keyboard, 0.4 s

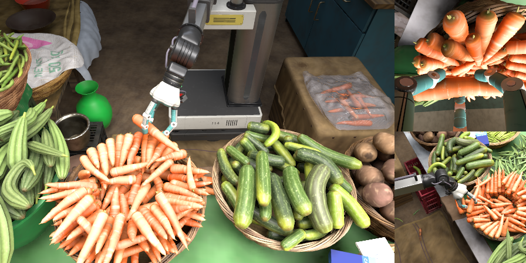R -122 661 617, -40 77 -50, 38 -36 -85, 45, tips 0 -34 148, 28 18 148, -20 11 151. Camera 991, 2 74 68, 100 -3 0

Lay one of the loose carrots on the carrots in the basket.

> a51 f15 s44 i3 e15 l5 x15
